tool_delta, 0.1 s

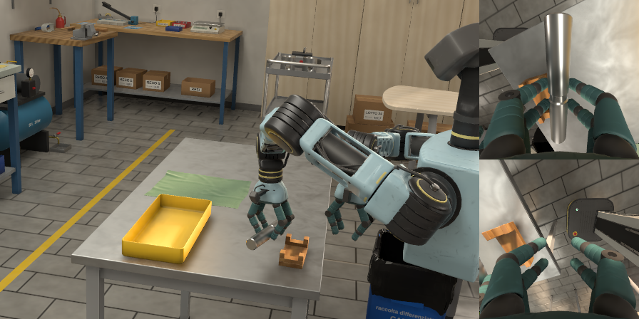R 315 625 1384, 0 100 0, 85 0 -53, 35, tips 19 -26 131, 19 26 131, -19 26 131, -19 -26 131. L 121 645 1395, 7 100 -5, -85 8 53, 24, tips 19 19 130, 19 -21 131, -19 -21 131, -19 19 131. Base. Camera 728, 2 31 95, 100 -7 0

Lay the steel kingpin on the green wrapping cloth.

R499501500500500500501t500500500i500500500m500500500r500500500 L501499497500500500485t500480491i500533484m500532484r500469484 B498553428
